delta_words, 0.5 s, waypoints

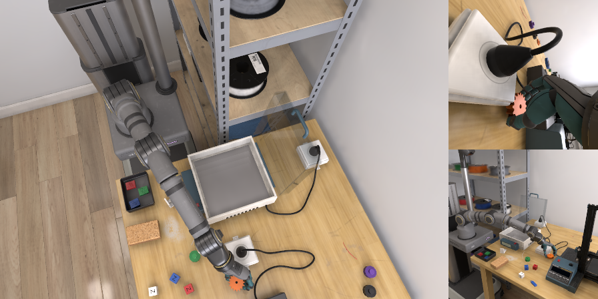R 32 1055 16, -10 91 -40, 95 -4 -32, 45, tips 13 8 105, 17 65 106, 3 66 105. Camera 1821, -1 91 41, 100 1 0

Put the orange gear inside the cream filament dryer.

R left 28 up 109 away 33 ccw 14 close 15t501515499i500490499m500496499
